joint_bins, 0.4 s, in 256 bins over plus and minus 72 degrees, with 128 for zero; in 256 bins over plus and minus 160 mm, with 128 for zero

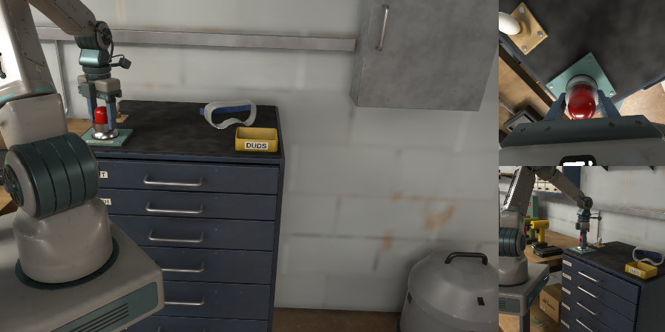R joints 86 -30 133 107 27 55 -162, 311 407 47, 0 0 -100, 30 -95 0, 57. Torso joints 543. Base. Camera -101 -628 425, 61 67 -43, 75 -66 3

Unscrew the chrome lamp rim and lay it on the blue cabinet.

128 128 128 128 128 128 128 182 128 128 128 128
